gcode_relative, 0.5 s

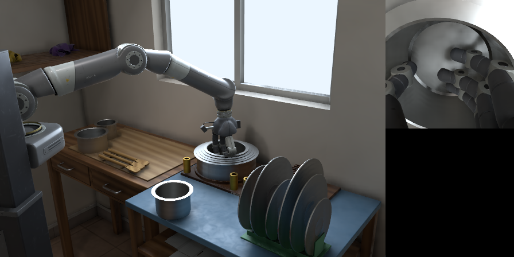R 502 -590 62, -8 -4 -100, 88 46 -9, 36, tips 0 -68 177, 30 9 174, 0 -9 162, -30 5 173. Base. Camera -953 -818 721, 91 23 -34, 23 -97 -4

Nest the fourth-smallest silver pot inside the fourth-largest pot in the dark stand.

G91 G1 X0.0 Y-0.1 Z-0.6 A0.0 B0.0 C0.0 S15.4
M100 (thumb) 0.0 44.7 7.0
M100 (index) 0.0 -24.2 -9.1
M100 (ring) 0.0 -23.5 -10.2
